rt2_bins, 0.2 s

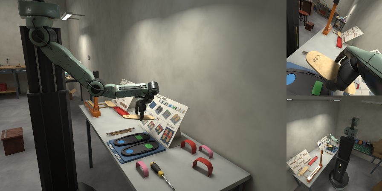R 238 531 167, -4 -13 -99, -98 18 1, 49, tips 19 11 148, 20 104 150, 8 54 75, -14 51 67. Base. Camera 1309 -54 644, -84 48 -26, 50 87 1

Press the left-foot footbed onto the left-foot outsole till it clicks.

0 139 109 97 139 126 148 182 128 128 128 128 128 128 128 128 128 128 128 128 128 128 128
